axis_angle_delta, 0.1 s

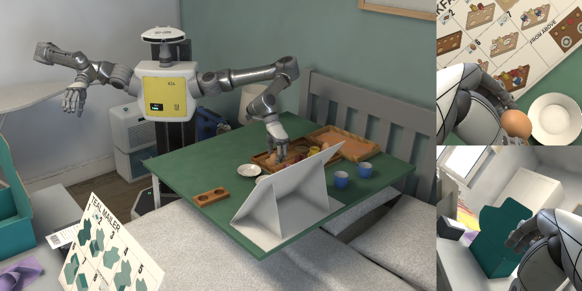R 497 -302 262, 58 -1 -81, 81 -2 58, 69, tips 12 8 134, 25 94 136, 7 93 135, -11 94 131. L 563 549 109, 0 0 -100, -81 -58 0, 32, tips 14 -22 134, 26 -71 136, 7 -69 135, -11 -45 65. Base. Camera 2108 470 978, -88 -9 -47, -10 100 -1

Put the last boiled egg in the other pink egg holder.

right position: 0.0 0.0 0.0; rotation: 0.80 0.23 -0.55 0.1; thumb: 0.0 0.0 0.0; index: 0.0 0.0 0.0; middle: 0.0 0.0 0.0; ring: 0.0 0.0 0.0
left position: -2.1 3.1 -0.2; rotation: 0.33 0.13 0.93 1.4; gripper: 1.7; thumb: 0.0 -0.6 0.0; index: 0.0 0.4 -0.1; middle: 0.0 0.2 0.0; ring: 0.0 0.0 0.0
base: 0.0 0.0 0.0
